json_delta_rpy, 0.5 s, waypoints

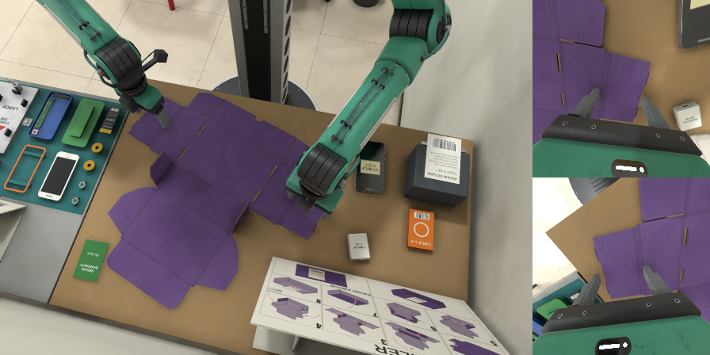R 378 -142 28, 1 4 -100, 27 96 4, 80. L 497 303 28, -1 -3 -100, 27 96 -3, 79. Base. Camera 790 302 876, -36 -12 -93, -28 96 -2

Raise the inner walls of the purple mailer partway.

{"right": {"position": {"x": -0.2, "y": 3.8, "z": -16.5}}, "left": {"position": {"x": -0.2, "y": -3.4, "z": -17.0}, "rotation": {"roll": 0.0, "pitch": -0.1, "yaw": 0.0}}}
